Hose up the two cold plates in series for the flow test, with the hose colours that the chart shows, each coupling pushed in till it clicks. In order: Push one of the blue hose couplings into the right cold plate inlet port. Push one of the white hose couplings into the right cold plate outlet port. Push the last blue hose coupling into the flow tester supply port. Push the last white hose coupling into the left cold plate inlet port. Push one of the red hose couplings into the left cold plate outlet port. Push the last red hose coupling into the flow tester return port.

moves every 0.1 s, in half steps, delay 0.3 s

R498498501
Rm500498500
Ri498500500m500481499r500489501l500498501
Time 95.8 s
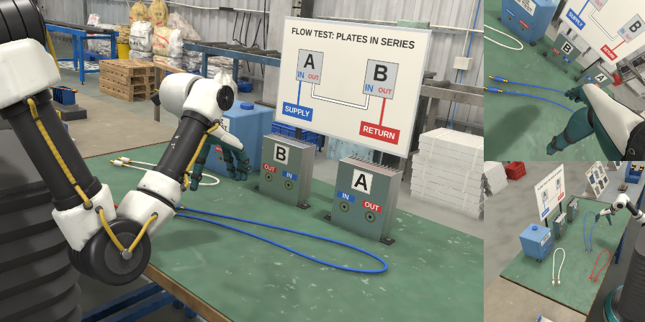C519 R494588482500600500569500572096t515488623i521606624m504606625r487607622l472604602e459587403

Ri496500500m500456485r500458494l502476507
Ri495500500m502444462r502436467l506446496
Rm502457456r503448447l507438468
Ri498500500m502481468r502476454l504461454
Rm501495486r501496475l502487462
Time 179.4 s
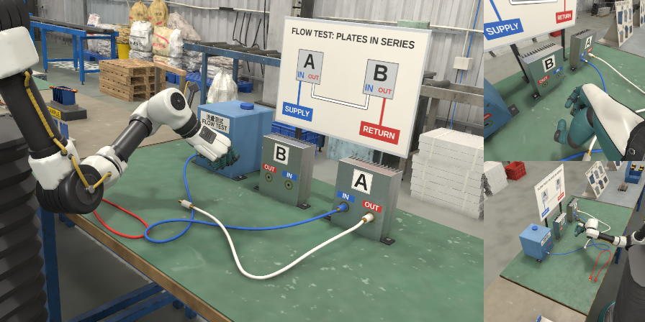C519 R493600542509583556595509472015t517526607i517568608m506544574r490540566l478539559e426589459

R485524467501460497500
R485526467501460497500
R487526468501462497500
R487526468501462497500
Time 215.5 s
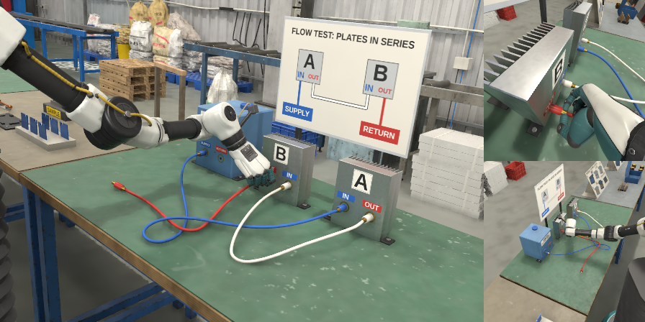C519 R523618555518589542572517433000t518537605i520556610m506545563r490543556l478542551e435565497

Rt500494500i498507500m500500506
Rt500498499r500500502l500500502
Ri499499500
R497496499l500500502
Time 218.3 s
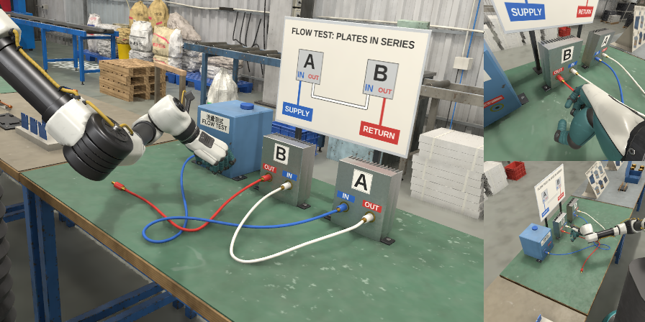C519 R488608553505586550598504483015t517526606i517567607m506544574r490540566l479539559e440565455

R417514494501460497500
R419516486502460499500
R420518476503460501500
R419518471503460501500
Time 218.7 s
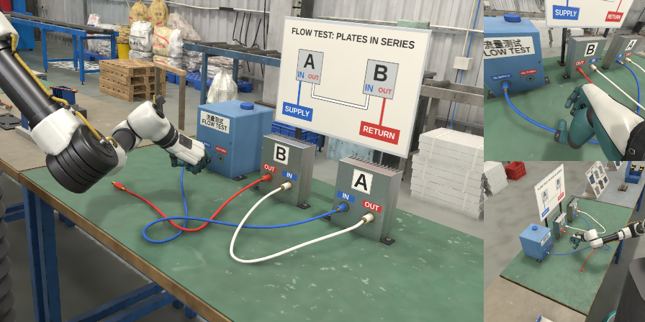C519 R471610556494586550599500512015t517526606i517567607m506544574r490540566l479539559e435569450

R420518469501460502500
R420518469501460502500
R423518469502462503500
R429518472502466503500
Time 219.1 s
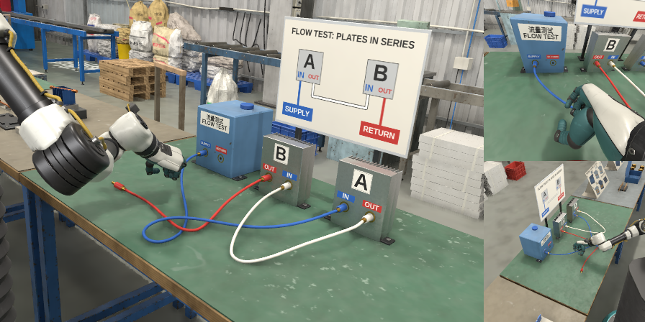C519 R454615551480586548592499539015t517526606i517567607m506544574r490540566l479539559e434566439

R444514479501472502500
R461508487500480500500
R481502496
hold
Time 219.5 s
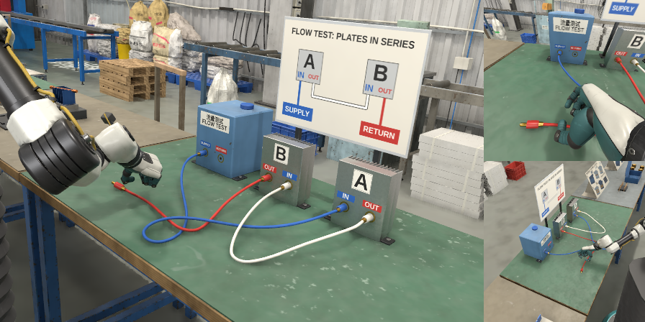C519 R438619544468585542579500561015t517526606i517567607m506544574r490540566l479539559e432562430

hold
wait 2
R498500504
hold
R498500504
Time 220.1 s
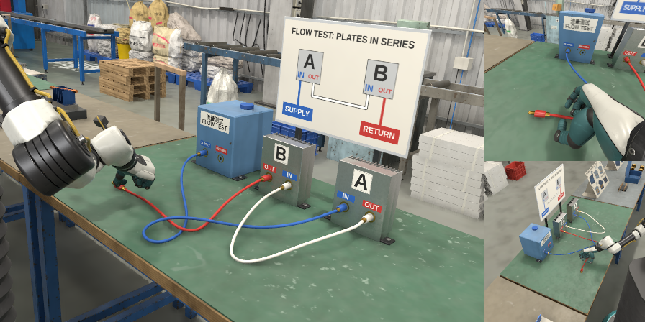C519 R435619543465585540575500566015t517526606i517567607m506544574r490540566l479539559e431562428

hold
hold
hold
R484510520496500498500
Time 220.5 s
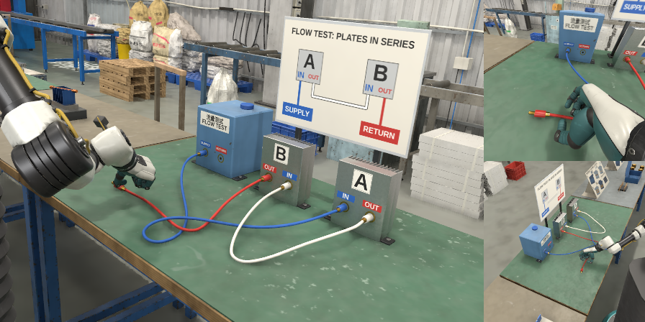C519 R435620543465585540575500566015t517526606i517567607m506544574r490540566l479539559e430562429

R469524537494500494500
R462530541494500494500
R473530532494500494500
R484528520
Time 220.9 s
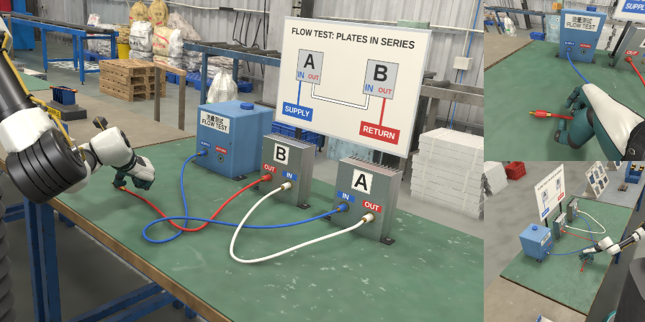C519 R433622545466586539575500566015t517526606i517567607m506544574r490540566l479539559e427566429

R490524511497500499500
R494514506
hold
hold
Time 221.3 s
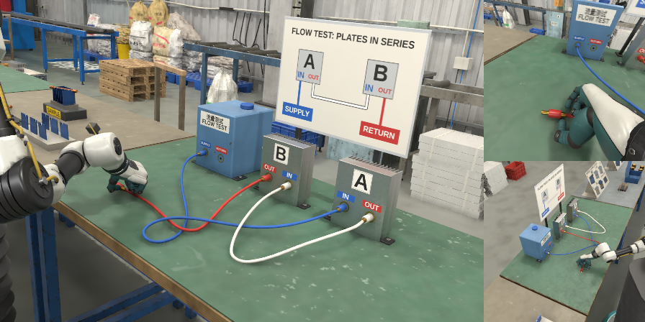C519 R428628551469588536575500566015t517526606i517567607m506544574r490540566l479539559e410582437

hold
Rl500500501
Rt500505500i500495500
R497500502
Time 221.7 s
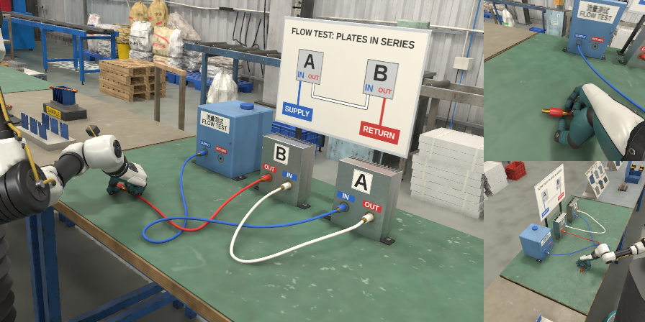C519 R428629551468588535575500566015t517526606i517567607m506544574r490540566l479539559e408583439

R495500503
Ri500495500
Rt500501500i500495500
Rt500498500i501495500
Rt500496500i501495500
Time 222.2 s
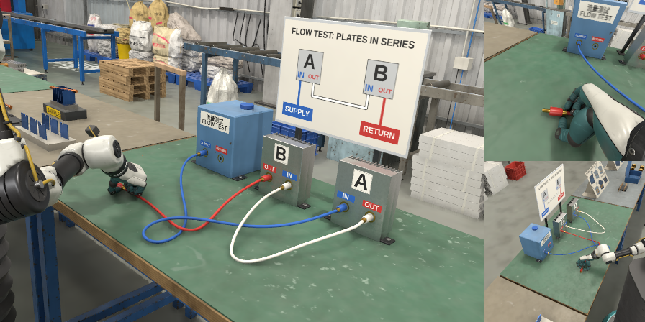C519 R428629551469588535575500566008t517530606i518563608m506544574r490540566l479539560e407583439

Ri501495500
Ri500495500
Ri500497500
Rt501505499i501496498m500500499r500500499l500500499
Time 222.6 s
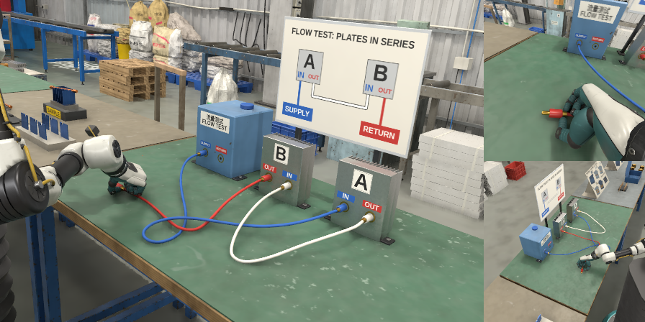C519 R428629551469588535575500566006t517529606i519558608m506544574r490540566l479539560e407583439

Rt501510497i502493495m500500497r500500497l500500497
Rt501514495i502489493l501500497
Rt501513494i502488493m500500497r500500497
Rm500500497r500500497l501501497
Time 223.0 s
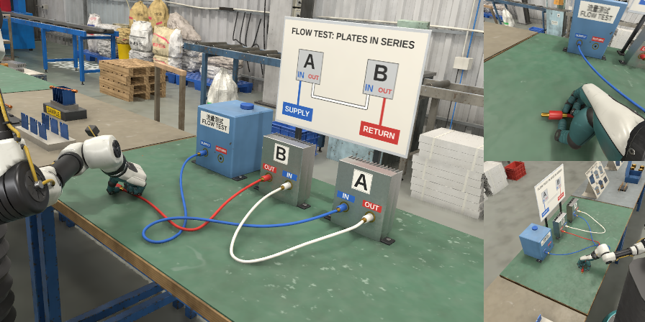C519 R428629551469588535575500566006t517528606i519555608m506543574r490540566l479539560e407583439

Rt501507497i500492497m500500497
Rt501504498i501495498m500500497r500500497
Ri501494498m500500497r500500497l500500498
Rt501505497i501493497m500500497l500500498
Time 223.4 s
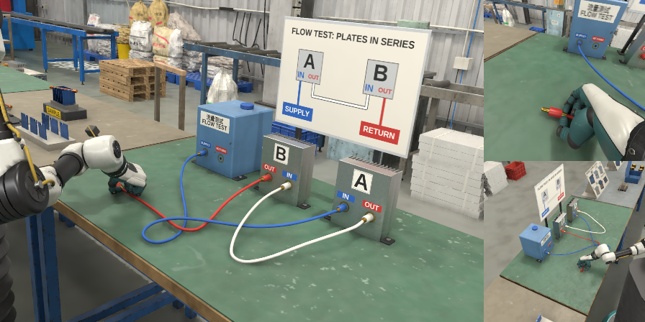C519 R427630551468588535575500566000t517533606i519553607m507544570r490540562l479539556e407583439

Rm500500497r500501497l500500498
hold
Rm500500497l500501498
R498492501
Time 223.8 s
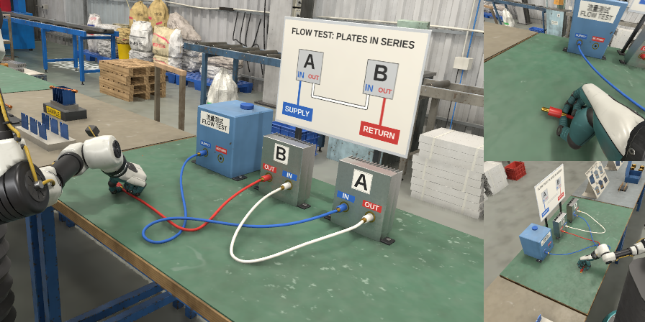C519 R427629551468588535575500566000t517534607i519553608m507544567r490540559l479540553e407583439

R502466503500502500500m500501498r499501499
R509442506500508500500
R523436509501520502500
R536444512502532506500
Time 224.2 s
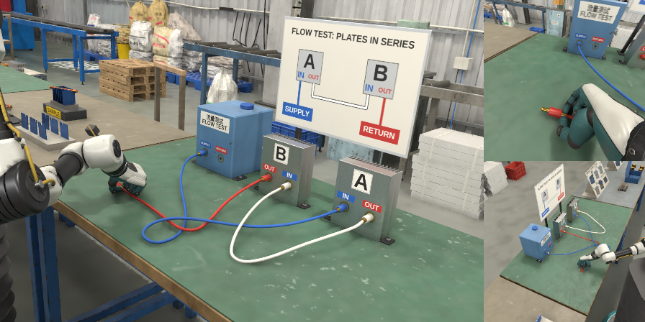C519 R428628551468588535575501566000t517533607i519553608m507544563r490541557l478541551e407583439

R546458516502538506500
R547470517502540506500
R547476517503540505500
R544478517503540505500t501506496i502492496r500501499l500501500
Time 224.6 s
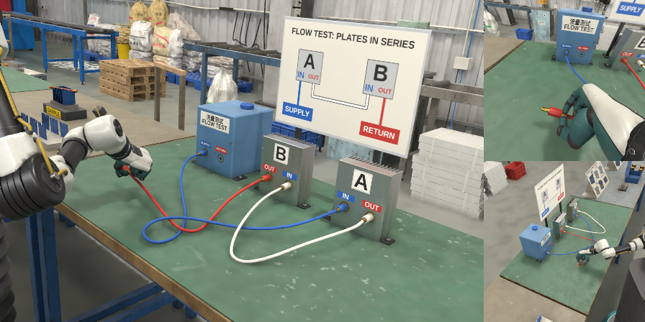C519 R434617553472587541585502553000t517533607i519553608m507545562r490542556l478541551e414580440

R541482516502538503500
R541484519502538503500t501507496
R539488520503540505500i500491496
R537492521503540505500
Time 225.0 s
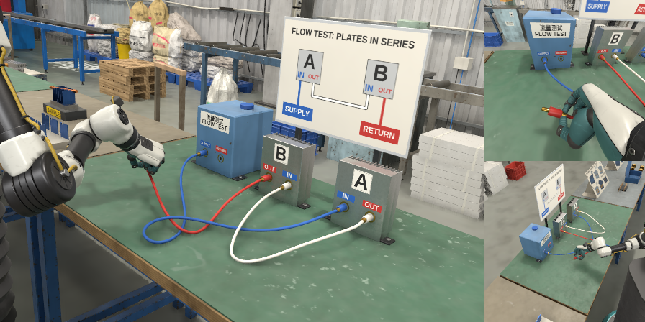C519 R444612557481585550596505527000t517533607i520553608m507545562r490542556l478542551e417581446

R536498522502540503500t501506497i498493496
R533502521502540503500i497493496
R531506523502538503500i498492495
R532506524502538503500t502507496i502491495
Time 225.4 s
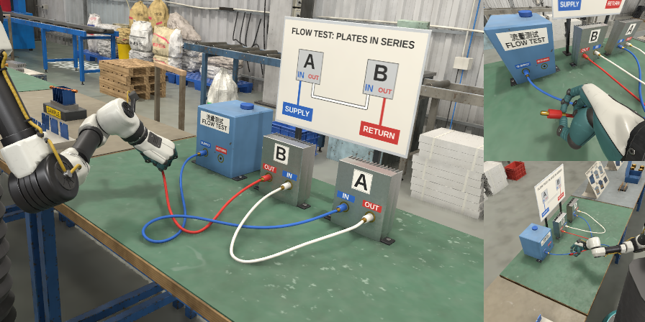C519 R453610561493583555600509500000t517534607i523552609m507545562r490543556l478542551e414585455

R532508524503540501500t502508495i502490494
R532508524503540501500t502509495i502489494
R532512527504540502500t502510494i501488492
R538514533507538503500t503511494
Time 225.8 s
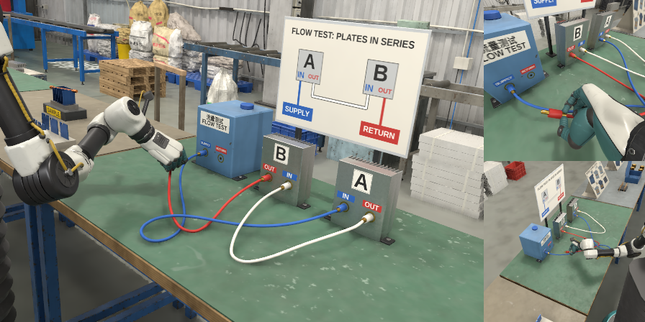C519 R461612565506582557595512472000t516534607i519553609m507545562r490543556l478542551e410588468

R544522543508536502500i501487492
R549524549509534499500t503513493i502486491
R545520547506526498500
R539512542506518498500
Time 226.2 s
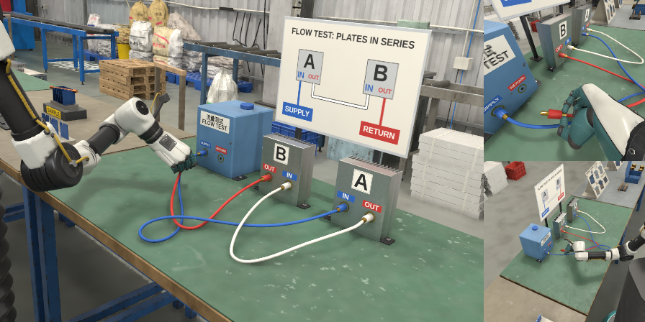C519 R470615572521580556584515448000t516534607i520553609m507545562r490543556l478542551e407588483

R532504534
R525498527
R514494515
hold
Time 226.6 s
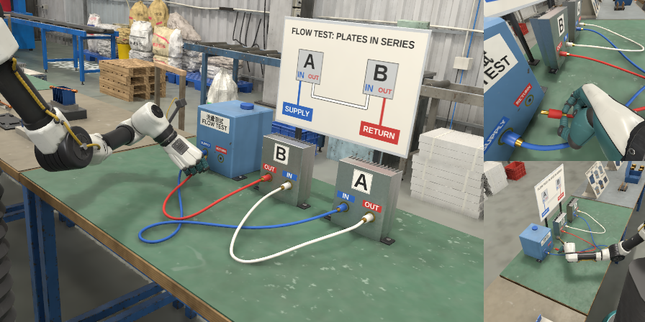C519 R479620581531578555574517435000t516534607i519552609m507545562r490543556l478542551e408582499

hold
hold
hold
hold
R498496497
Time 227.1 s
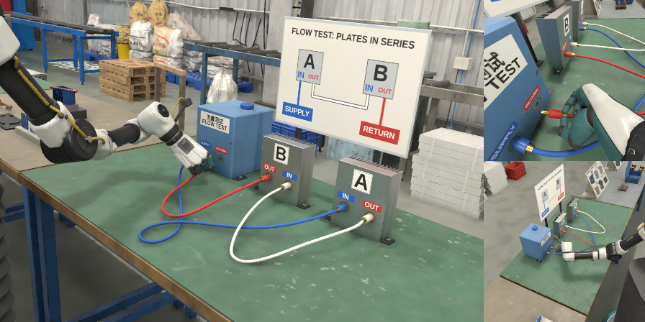C519 R482620584531577555574517435000t516534607i519552609m507545562r490543556l478542551e409579504

R497494495
hold
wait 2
R512502500
R527508501
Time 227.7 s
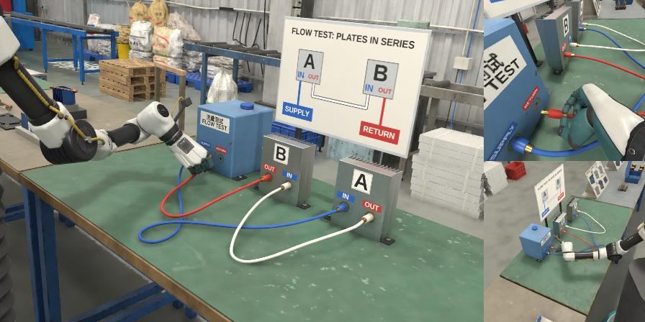C519 R482620584531577555574517435000t516534607i519552609m507545562r490543556l478542551e409580503

R529508505
R522502507
R514498507
R509496506
